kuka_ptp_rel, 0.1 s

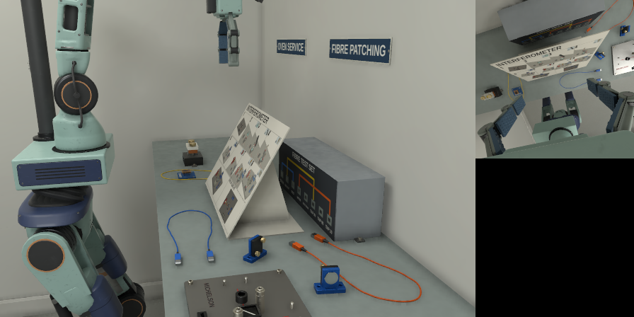R joints -11 3 -22 95 1 82 -11, 427 -68 397, 0 0 -100, 0 -100 0, 138. Torso joints 406. Base. Camera 226 -1198 460, 19 95 -27, 98 -20 -1

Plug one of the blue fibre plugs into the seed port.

PTP_REL {A1 -0.21, A2 0.50, A3 0.10, A4 -0.20, A5 -0.34, A6 -0.18, A7 1.87}
GRIP(130.0)
